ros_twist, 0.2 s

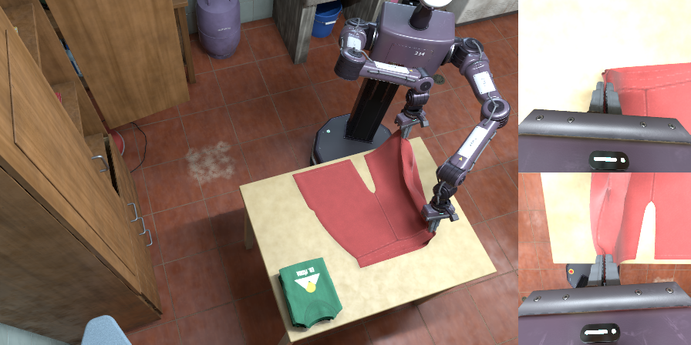R 360 69 988, 18 11 -98, 57 -82 1, 3. L 710 231 886, 37 14 -92, 36 -93 0, 3. Base. Camera 1448 -374 2505, -46 -7 -89, -21 98 3

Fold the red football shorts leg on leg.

right_twist: {linear: {x: -0.003, y: 0.004, z: 0.001}, angular: {x: 0.00, y: 0.00, z: 0.00}}
right_gripper: {position: 0.006}
left_twist: {linear: {x: -0.003, y: 0.003, z: 0.001}, angular: {x: 0.00, y: 0.00, z: 0.00}}
left_gripper: {position: 0.005}
cmd_vel: {linear: {x: 0.009, y: -0.011}, angular: {z: 0.00}}
